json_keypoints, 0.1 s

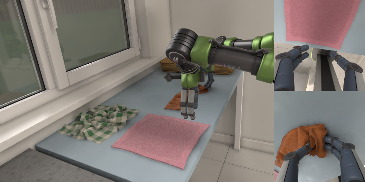R 458 -315 800, 16 14 -98, -71 -67 -21, 23, tips 0 -21 146, 12 20 147, -12 20 147. L 352 149 897, 0 0 -100, 8 -100 0, 56, tips 0 37 146, 12 -36 146, -12 -36 147. Base. Camera 126 782 1231, 53 -77 -35, -84 -53 -12
{"right": {"points": [439.7, -331.6, 917.7, 473.7, -300.4, 804.8, 442.8, -329.3, 795.8], "thumb": [0.0, -20.5, 145.6], "index": [11.5, 19.9, 146.7], "middle": [-11.5, 19.6, 146.6]}, "left": {"points": [352.1, 148.4, 1017.1, 354.5, 111.2, 896.9, 348.8, 186.5, 897.2], "thumb": [0.0, 36.8, 145.5], "index": [11.5, -35.7, 146.5], "middle": [-11.5, -36.1, 146.6]}, "base": [0.0, 0.0, 0.000]}

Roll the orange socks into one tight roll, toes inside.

{"right": {"points": [441.3, -329.3, 916.1, 472.3, -301.0, 802.4, 447.9, -323.8, 795.2], "thumb": [0.0, -15.6, 145.6], "index": [11.5, 14.9, 146.7], "middle": [-11.5, 14.6, 146.6]}, "left": {"points": [352.1, 148.4, 1017.1, 354.6, 110.9, 897.0, 348.9, 186.7, 897.2], "thumb": [0.0, 36.5, 145.6]}}
